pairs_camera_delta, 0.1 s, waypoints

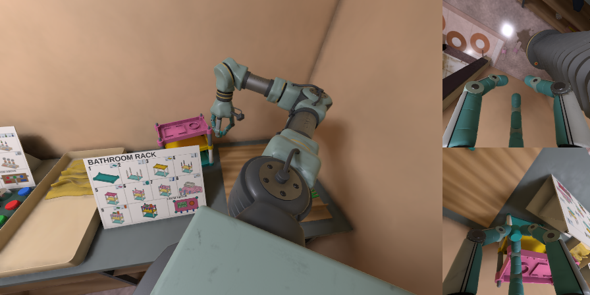R -7 -64 667, -12 77 62, -96 7 -27, 18, tips 0 -19 146, 14 7 146, -15 8 146. L -382 418 15, 0 73 68, 39 -62 68, 34, tips 0 25 146, 21 -12 147, -21 -13 147. Base. Head -67 43. Camera 679, 0 -73 -68

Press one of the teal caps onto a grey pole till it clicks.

R: position x=-41 y=-13 z=-5 rotation rx=+0.0 ry=+3.1 rz=+3.1 grip=-14 thumb thumb_x=+0 thumb_y=+12 thumb_z=-5 index index_x=-16 index_y=-9 index_z=-9 middle middle_x=+15 middle_y=-8 middle_z=-8 | L: position x=+0 y=+1 z=-1 rotation rx=+0.1 ry=+0.0 rz=+0.0 grip=-1 thumb thumb_x=+0 thumb_y=+0 thumb_z=+0 index index_x=+0 index_y=+0 index_z=+0 middle middle_x=+0 middle_y=+0 middle_z=+0 | base forward=+0 left=+0 turn_left=+0.0 | head pan=+0.3 tilt=+0.0
